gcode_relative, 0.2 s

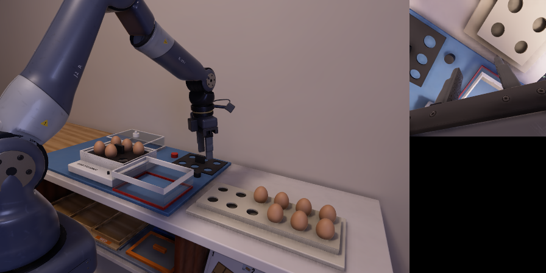R 555 -124 136, 9 -8 -99, -64 -77 0, 56. Base. Camera -139 -481 426, 85 44 -29, 48 -88 6

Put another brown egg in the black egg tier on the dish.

G91 G1 X-0.4 Y-54.3 Z-4.7 A-1.0 B-1.3 C0.1 S55.8
